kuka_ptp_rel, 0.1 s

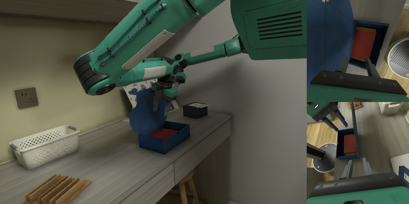R joints 67 30 -79 61 113 -73 -86, 689 -135 205, -18 61 -77, 96 28 0, 31. L joints 57 24 -82 101 41 -85 -1, 567 44 165, 31 1 -95, -92 -23 -31, 52. Torso joints 781. Base. Camera -140 622 412, 78 -59 -22, -62 -78 -8

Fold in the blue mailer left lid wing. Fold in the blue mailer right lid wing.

L: PTP_REL {A1 -0.40, A2 3.87, A3 2.29, A4 1.49, A5 4.02, A6 2.68, A7 -2.91}
L: GRIP(47.0)
